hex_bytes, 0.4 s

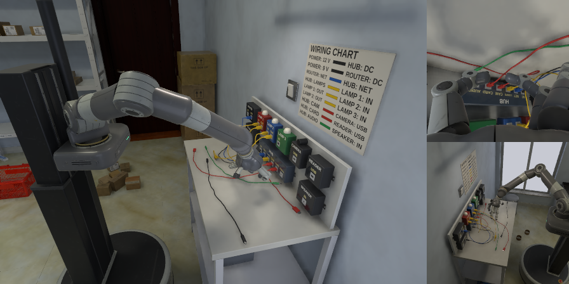R 190 609 882, 36 85 39, -70 -4 71, 29, tips 0 -27 158, 30 125 157, 0 25 161, -30 125 157. Camera 671, 0 45 89, 100 1 0

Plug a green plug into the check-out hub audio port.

7F17CA9D97D87FC812D01800800800800800800800800800800800800
